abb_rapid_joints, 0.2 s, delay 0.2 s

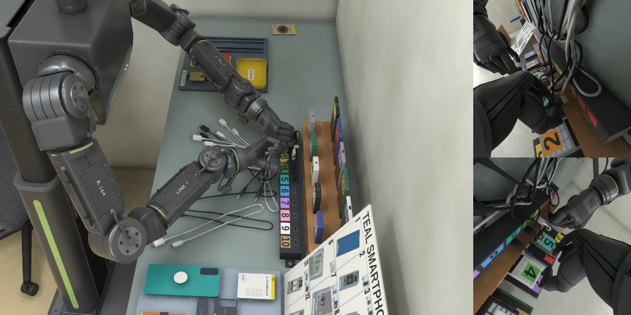R joints 18 24 -60 103 -47 -30 -9, 517 8 105, 98 -12 -14, 12 99 0, 13, tips 14 21 91, 14 58 91, 5 37 63, -9 34 55, -18 32 50. L joints 20 45 -55 102 -28 -12 -4, 539 133 65, 93 6 -35, -7 100 -1, 4, tips 14 -27 91, 15 -50 92, 5 -38 53, -9 -36 47, -18 -35 43. Torso joints 794. Base. Camera 492 -991 1109, -7 70 -71, 99 11 0
T_ROB_R: MoveAbsJ [18.1,24.3,-60.0,103.4,-47.3,-30.1,-9.1], vmax, fine, tool0;
T_ROB_R: g_MoveTo 13.3;
T_ROB_R: Set_thumb [13.9,21.3,90.6];
T_ROB_R: Set_index [14.2,57.7,91.2];
T_ROB_R: Set_middle [5.3,36.6,62.6];
T_ROB_R: Set_ring [-8.6,33.8,55.4];
T_ROB_R: Set_little [-17.7,32.3,49.6];
T_ROB_L: MoveAbsJ [19.9,45.2,-55.3,102.2,-27.9,-12.2,-3.6], vmax, fine, tool0;
T_ROB_L: g_MoveTo 3.9;
T_ROB_L: Set_thumb [14.5,-27.4,90.9];
T_ROB_L: Set_index [15.0,-49.8,92.2];
T_ROB_L: Set_middle [5.4,-38.0,52.9];
T_ROB_L: Set_ring [-8.8,-36.1,46.7];
T_ROB_L: Set_little [-18.4,-35.4,42.7];
Set_torso [793.8];
Set_base [0.0,0.0,0.0];

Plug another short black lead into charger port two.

T_ROB_R: g_MoveTo 13.4;
T_ROB_R: Set_thumb [13.8,20.6,90.4];
T_ROB_R: Set_index [14.1,58.2,91.0];
T_ROB_R: Set_middle [5.3,36.3,62.9];
T_ROB_R: Set_ring [-8.6,33.9,55.6];
T_ROB_R: Set_little [-17.4,32.3,49.6];
T_ROB_L: MoveAbsJ [17.5,43.6,-52.8,100.6,-30.3,-10.4,-3.6], vmax, fine, tool0;
T_ROB_L: g_MoveTo 0.0;
T_ROB_L: Set_thumb [14.7,-33.7,88.6];
T_ROB_L: Set_index [15.8,-43.9,89.1];
T_ROB_L: Set_middle [5.4,-38.0,52.8];
T_ROB_L: Set_ring [-9.0,-36.3,46.5];
T_ROB_L: Set_little [-18.1,-35.4,42.6];
Set_base [-0.1,-0.2,0.0];
